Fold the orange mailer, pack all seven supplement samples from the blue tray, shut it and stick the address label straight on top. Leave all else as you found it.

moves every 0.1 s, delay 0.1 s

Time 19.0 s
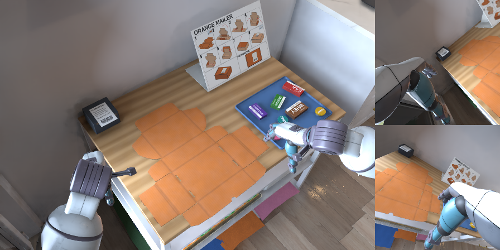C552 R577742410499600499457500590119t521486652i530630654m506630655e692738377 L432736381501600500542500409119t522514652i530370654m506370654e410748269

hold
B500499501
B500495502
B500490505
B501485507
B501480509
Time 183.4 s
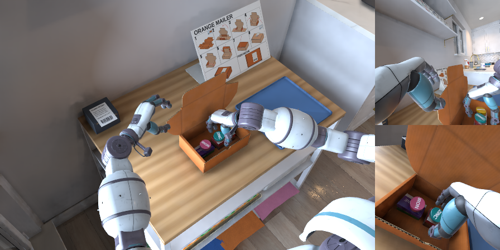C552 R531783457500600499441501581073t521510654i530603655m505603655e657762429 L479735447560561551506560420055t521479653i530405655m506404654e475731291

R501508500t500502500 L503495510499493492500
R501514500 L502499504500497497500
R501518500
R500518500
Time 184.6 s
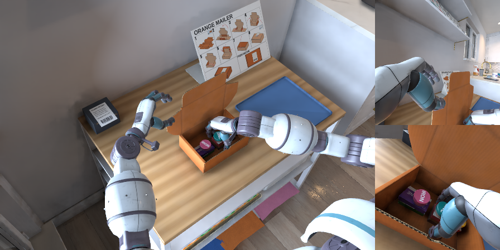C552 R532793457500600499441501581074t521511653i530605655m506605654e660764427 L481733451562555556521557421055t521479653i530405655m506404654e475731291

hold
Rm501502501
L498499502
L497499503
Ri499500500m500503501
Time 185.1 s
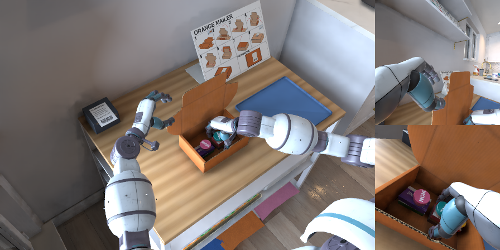C552 R532793457500600499441501581074t521511653i530605654m506604654e660764427 L481732451562555556521557421055t521479653i530405655m506404654e475731291

hold
hold
Rm501503502 L508500509
L518500517
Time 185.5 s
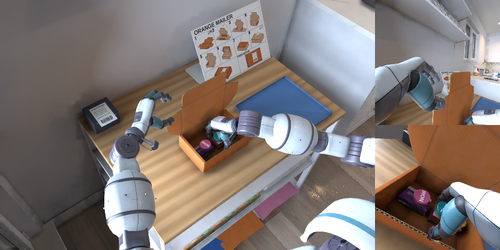C552 R532793457500600499441501581074t521511653i530605654m506605654e660764427 L481732451562555556521557421055t521479653i530405655m506404654e475731291

L524501521
Rt501500500m501504502 L523501520
Rm500504502 L522500519e498497513
L520500518501500501500
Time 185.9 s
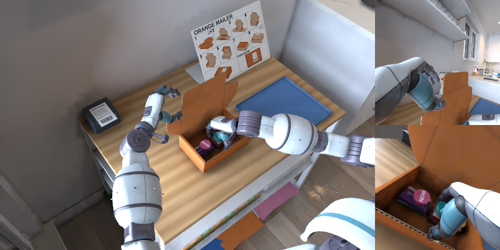C552 R532793457500600499441501581074t521510653i530605654m506604654e660764427 L491732459562554556521557421055t521479653i530405655m506404654e476731298

Rm500505502 L513501511509501506500
L507503503517502511500
L502505498521503513500
L500503497522503514500
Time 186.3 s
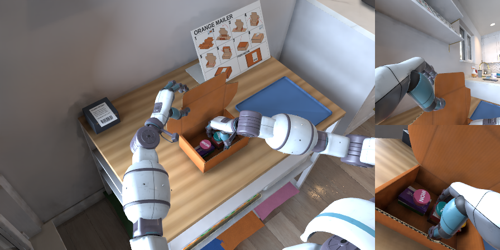C552 R532793457500600499441500581074t521510653i529605654m506604654e660764427 L496732462559552562515568428055t521479653i530405655m506404654e481739300

Rt501501501i500499501 L500504496522505515500
Rm500506502 L502504495521507515500e531527517
L502504494519508515500
L502504494519509516500
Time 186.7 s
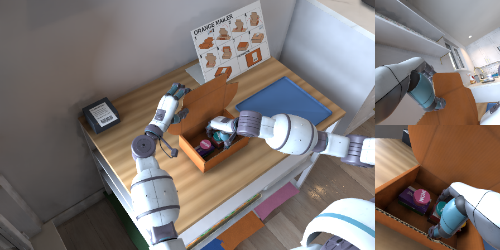C552 R532793457500600499441500581074t521511654i529605655m506605655e660764427 L497732460553542574492589455055t523480653i530404655m506404654e498756307

Ri500502500m500503501 L502505493519510516500t497500500
Rt500505500i500499500m500499500 L502505494519510517500t495501500
Rt501511499i500495499m500497499 L502506495516509519500t493501500
Rt501515499i500492499m500495499 L501507495514509521500t491502499e492492512
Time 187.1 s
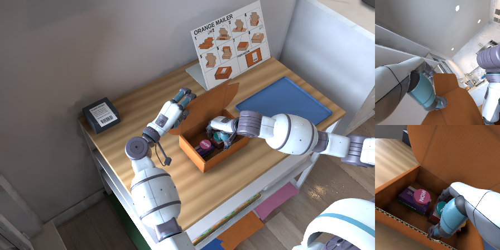C552 R532793457500600499441501581074t521511654i529606655m506605654e660764427 L499733457553534577466592482054t527478653i529403655m506404654e503759314

Rt501514499 L501508495512509523500t490503499i501502499e486487508
Rt501510500i500493500m500499500 L500509495510508525500t489504499i501503499
Rt500505500i500494500 L501509496508506526500t488506500
Rt500502500i500496500m500503500 L501510496507504526500t488507500
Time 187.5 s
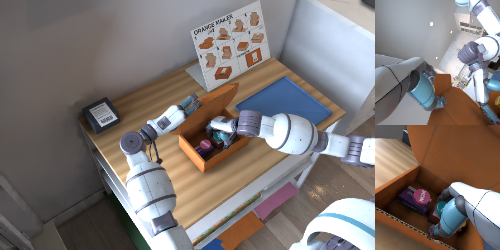C552 R532793457500600499441501581067t521515653i529605654m506601654e660764427 L501735454551537578442581499051t525475653i529403654m506404654e499755316

Rt500501500i501497500m500503501 L502510497505502527500t489509500i501502500
Rt500499500i501498500 L503510499503499526500
Ri501499500 L501507501502499517500t494509500
Rt500498500 L498504501500500506500t497508500i501501501
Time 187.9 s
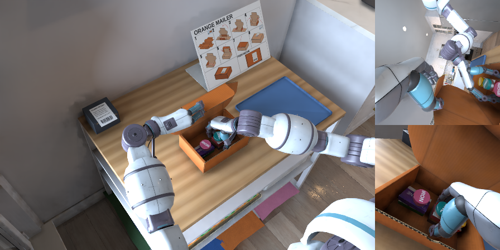C552 R532793457500600498441501581068t521515653i529604654m506602654e660764427 L502738453537547580417555506053t517478653i529405654m506404654e494752314

L495500502498502491500
Ri500500501m500503501 L492497502497503480500t500506501
L492496504496501476500t501505501i501501500e509506510
L493496505495499478500t503503501
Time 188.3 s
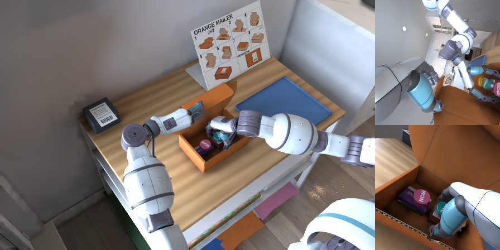C552 R532793457500600499441501581069t521514653i530604654m506602654e660764427 L501737453544543579425566507059t516483653i530404655m506404654e496753316

Rt500498500 L495497505494497481500t503501500
L496498505494496482500t504495499i500505499m500502499
L495497506493495483500t503486498i499509498m500504499
L494497505494495483500t503480498i499512498m500506499
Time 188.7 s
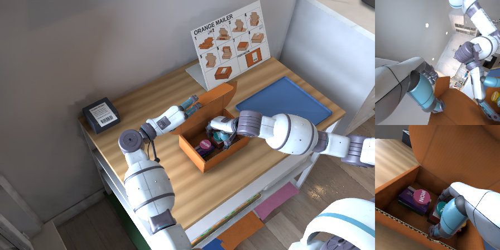C552 R532793457499600499441500581069t521514653i529604655m506602654e660764427 L500735454551537577443582499059t519484653i531405655m506405654e499755317

L490497500495496485500t502487499i499507499m500503500
L484500494496497488500t501494500i500505500m500504500
Rt500498501 L472499484497497493500t499512502i500489502m500495501e493498485
L464502476497499498500e485492481
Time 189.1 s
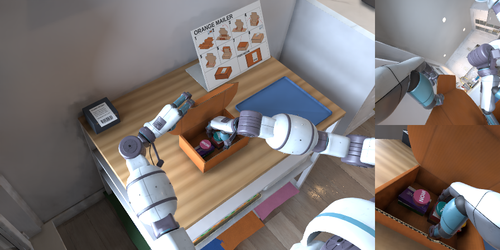C552 R532793457499600499441500581069t521514653i529604655m506603654e660764427 L496733454555533577461591489034t522467652i529416653m506410654e502758315

L459508475492501504500t499511501e474481481
Rt500497500 L459514480483502508500e466470484
L460518484476503511500e459459487
L461523486472503512500
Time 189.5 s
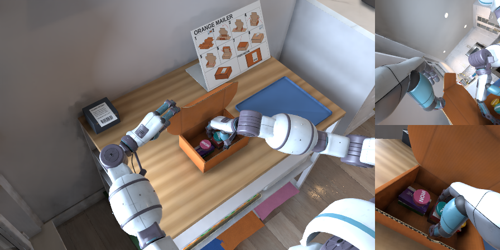C552 R532793457500600499441501581069t521514653i529604655m506603654e660764427 L481736444553544572458588478055t521479654i530404655m506405654e492751307

L460525486470503513500
L462526489470503513500
L472531502477503513500
L485538518484502511500
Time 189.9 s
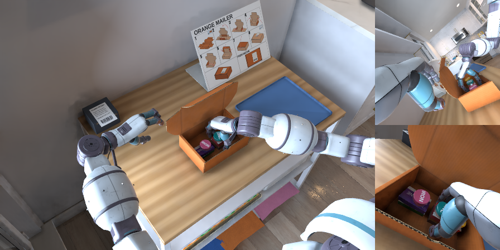C552 R531793457500600499441500581069t521514653i529604655m506603654e660764427 L463749437544580542441560447055t521480653i530404655m506405654e476730310

L493542527489501510500e499489535
L495539528491501510500
L496525519
L499511508498500503500
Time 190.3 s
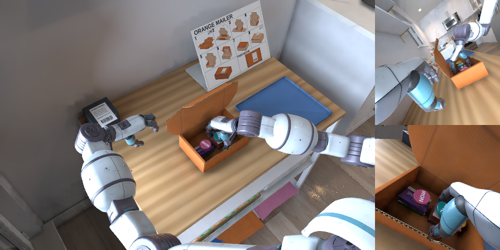C552 R531793457499600499441500581069t521514653i529604655m506603654e660764427 L460763445534589529433545441055t521480653i530404655m506405654e476727322

hold
hold
hold
hold
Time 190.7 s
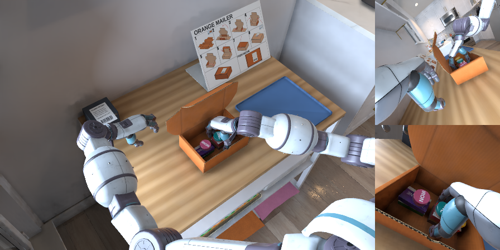C552 R531793457499600499441500581069t521514653i529604655m506603654e660764427 L460766446532591528432542440055t521480653i530404655m506405654e477726324

L499503502
L500504502
hold
hold
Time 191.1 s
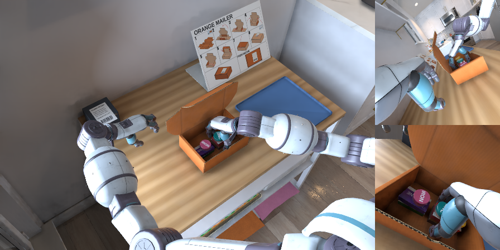C552 R531793457499600499441500581069t521514653i529604655m506603654e660764427 L460766447532591528432542440055t521480653i530404655m506405654e477727324

hold
L511504509
L524505515
L530506516
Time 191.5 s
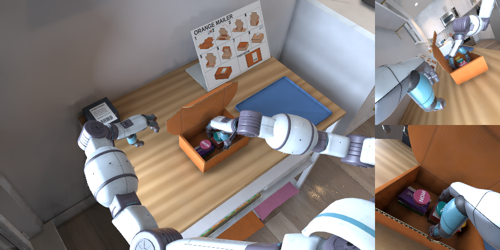C552 R531793457499600499441500581069t521514653i529604655m506603654e660764427 L463767448532591528432542440055t521480653i530404655m506405654e478728325

L525504508
L518503491e499507479
L512502475
L513500469502500498500
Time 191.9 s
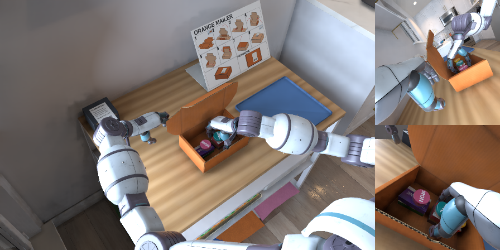C552 R532793457499600499441500581069t521514653i529604655m506603654e660764427 L473768450531591527431542440055t521480653i530404655m506405654e479731321

L521501473503500496500i500500499
L528501483504500494500
L532498492506501493500i501500500
L532497501509501490500
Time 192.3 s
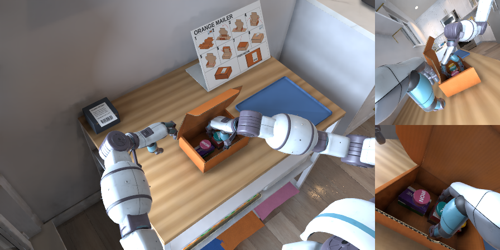C552 R531793457499600499441500581069t521514653i529604655m506603654e660764427 L481767439535589531434546441055t521480653i529406654m506405654e480736306

L530496509510501488500i502497500e516521498
L527497519508501490500e514517509
L524496527505501494500m500496501e511511519
L518498532i499500500m500494501e509505527
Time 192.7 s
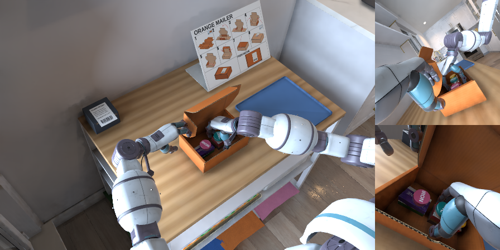C552 R531793457499600499441500581069t521514653i529604655m506603654e660765427 L493765441546579541441562448053t521480653i531404654m506409654e485744304

L511500534m500494501e506501530
L504501529500500500500m500495501e504498526
L499503520
L497502511m499497500
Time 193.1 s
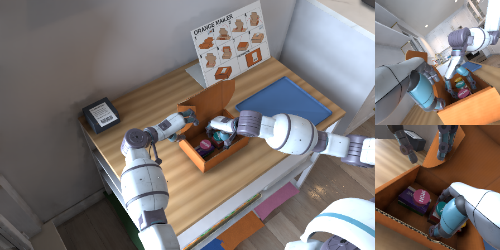C552 R532793457499600499441500581069t521514653i529604655m506603654e660764427 L500764453549577542442564450056t521480653i530404654m506404655e488745315

L498502506
L499502504m499498500
L499502504
L498502504
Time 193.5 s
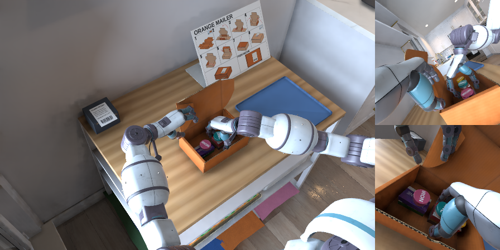C552 R531793457499600499441500581069t521514653i529604655m506603654e660764427 L499764456548577542442564450056t521480653i530404654m506403654e489744318

L498502504m499499501
hold
L499502502
L499502491m500499500
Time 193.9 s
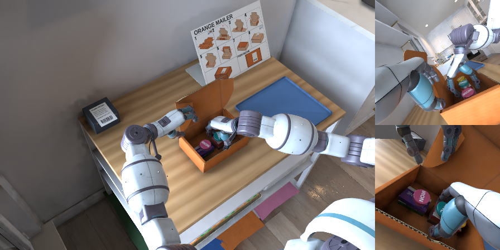C552 R531793457499600499441500581069t521514653i529604655m506603654e660764427 L499764457548577542442564450056t521480653i530404654m505403655e489744319

L498502479
L495502472m500501500
L492502472
L489502477
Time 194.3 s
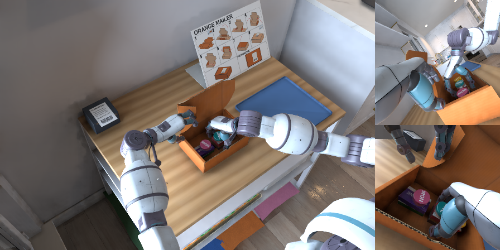C552 R532793457499600499441500581069t521514653i529604655m506603654e660764427 L498764449548577542442564450057t521480653i530404654m506402655e488745311

L487503483499500500500m500501500
L488503490e494494491
L490503495498500501500e493493496
L491502498498500502500
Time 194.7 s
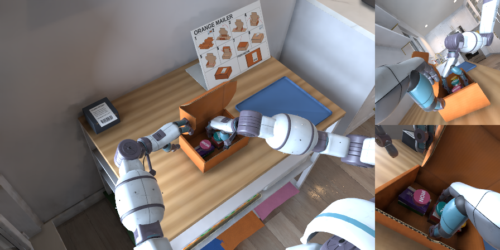C552 R531793457499600499441500581069t521514653i529604655m506603654e660764427 L494765441548577542442564449056t521480653i530404654m505404655e486745304

L492503498498500502500
L491502498498500501500
L491502497498500501500
L491502497498500502500
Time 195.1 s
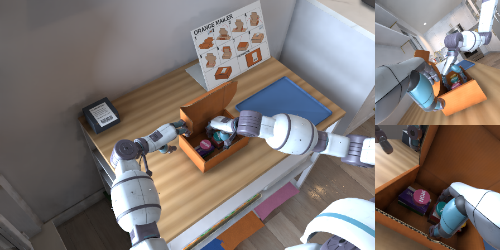C552 R531793457499600499441500581069t521514653i529604655m506603654e660764427 L491765440546579540440561448056t521480653i530404654m505404655e484743303

L492502498
hold
hold
hold
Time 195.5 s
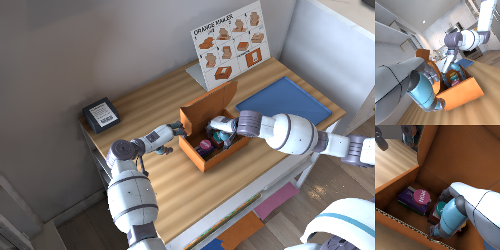C552 R531793457499600499441500581069t521514653i529604655m506603654e660764427 L488765438544581539439559447056t521480653i530404654m505404655e483741303

R501499499 L505499487494489504500t500503500i500497501m500497500
R501485499 L510497472488478508500t500507500i500493501m500493500
R501472499 L514494464487474510500t500509500i500492500m500491500
R501466498t500499500 L516492466489475509500
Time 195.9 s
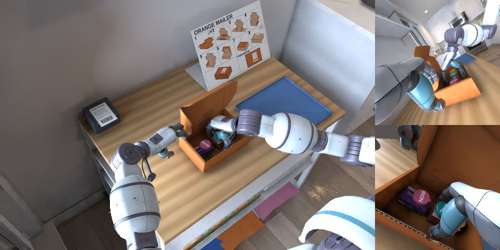C552 R532791457500600498441502581073t521512653i530605655m506605655e660764427 L489766434534587537445550433062t521483653i530401655m505401655e481739290

R504468499e496491511 L518497473490476507500
R511467502500498500500e504490514 L519501483491476504500i500499500e500490469
R517464504501496500500e511489515 L520503490491476502500e509507484
R527471510501490500500e527486517 L523505492491474501500e513518495
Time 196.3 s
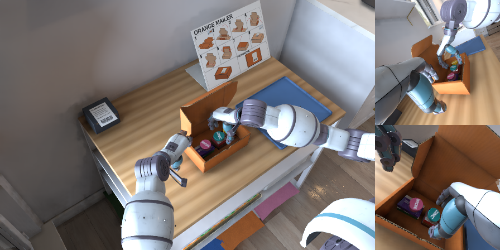C552 R534776457500600499440501580073t521511653i530605655m506605655e659761432 L495764422512594531469533411074t521489653i530395655m505395655e477728270

R537482522500481500500e549478522 L523502493491472502500e516523503
R546493532499473500500 L526505495489471502500e521534516
R551495538499469500500 L529504502489469501500
R550496540499468501500 L533504512489467500500
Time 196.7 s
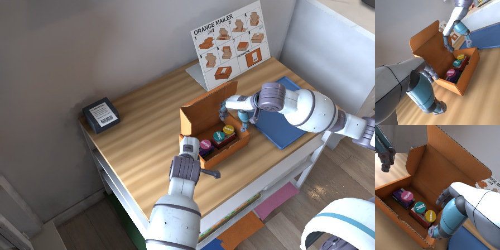C552 R548767464500600501422500563073t521511653i530605655m506605655e676752440 L504766418502598519505519402075t521490653i530395655m505395655e483738271

R542497541499468505500 L537505522489468498500
R532498540499469509500 L537505530490471498500
R524500540498471512500 L530505536492478498500
R518502540498472514500e514489503 L521505539494485499500
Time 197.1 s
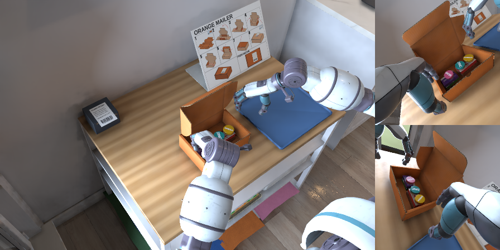C552 R566765482493600500402493517073t521511653i530605655m506605655e703735447 L520767427500600504551504414075t521490653i530395655m505395655e501759303

R515502541498472515500e498498502 L510506541496492500500
R514503540498472515500e485504504 L503506542
R510502541498473514500e470505509 L498508540
R499505541498475513500 L495514531499500500500
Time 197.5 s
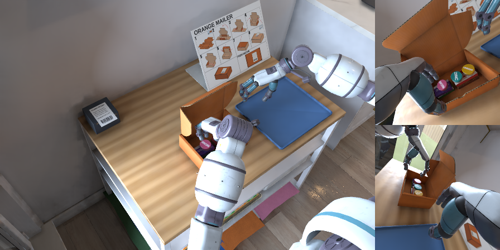C552 R571765496476597492405475482073t521511653i530605655m506605655e701734448 L524769442500600500559499420075t521490653i530395655m505395655e506760319

R482504541498479511500 L493520521499500499500
R462506538498485507500 L494527510e503501498
R456506530498491503500 L497533502e503505489
R471504516 L499535498
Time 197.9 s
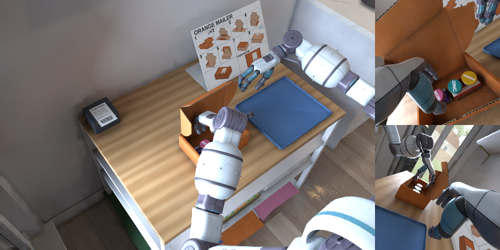C552 R565766512463591480420458456073t521511653i530605655m506605655e677734456 L522776452501600498560498420075t521490653i530395655m505395655e509760326

R491502504501499499500 L501533498
R501500500 L502525499
L502520500m500500499
L500520500
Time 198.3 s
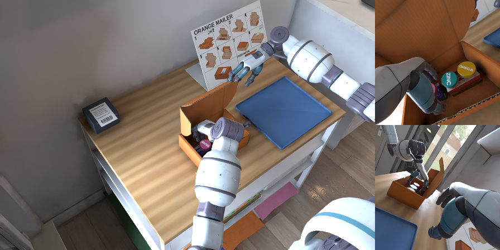C552 R558767516464590478423457453073t521511653i530605655m506605655e665732459 L522789451501600498559498420075t521490653i530395655m505395655e511763322

L499519499
hold
L499513498m500499501
Li500498501
